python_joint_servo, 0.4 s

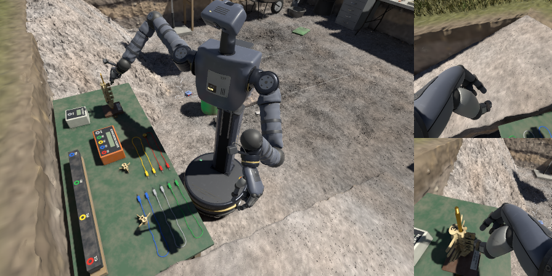R joints 56 124 -103 105 36 -50 159, 139 -775 976, 37 -32 -87, -63 -78 2, 11, tips 15 28 124, 16 65 125, 6 43 74, -10 40 66, -21 40 59. L joints 41 28 -9 110 9 -108 78, 608 330 1127, 44 -26 -86, -46 -89 3, 8, tips 15 -30 124, 16 -63 125, 6 -44 74, -10 -40 66, -21 -39 60. Torso joints 761. Base. Camera 992 396 1831, -62 -31 -72, -48 87 4
right.servo_j([0.971, 2.164, -1.794, 1.839, 0.635, -0.869, 2.784])
right.gripper.move(0.011)
right.move_thumb(0.015, 0.028, 0.124)
right.move_index(0.016, 0.065, 0.125)
right.move_middle(0.006, 0.043, 0.074)
right.move_ring(-0.010, 0.040, 0.066)
right.move_little(-0.021, 0.040, 0.059)
left.servo_j([0.719, 0.481, -0.151, 1.926, 0.152, -1.888, 1.355])
left.gripper.move(0.008)
left.move_thumb(0.015, -0.030, 0.124)
left.move_index(0.016, -0.063, 0.125)
left.move_middle(0.006, -0.044, 0.074)
left.move_ring(-0.010, -0.040, 0.066)
left.move_little(-0.021, -0.039, 0.060)
torso.move(0.761)
base.move(0.000, 0.000, 0.000)

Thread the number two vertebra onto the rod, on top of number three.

right.servo_j([1.064, 2.261, -1.782, 2.101, 0.581, -1.063, 2.786])
left.servo_j([0.720, 0.480, -0.153, 1.923, 0.151, -1.887, 1.355])
left.move_thumb(0.015, -0.031, 0.124)
left.move_index(0.015, -0.063, 0.125)
left.move_ring(-0.010, -0.041, 0.066)
left.move_little(-0.021, -0.039, 0.059)
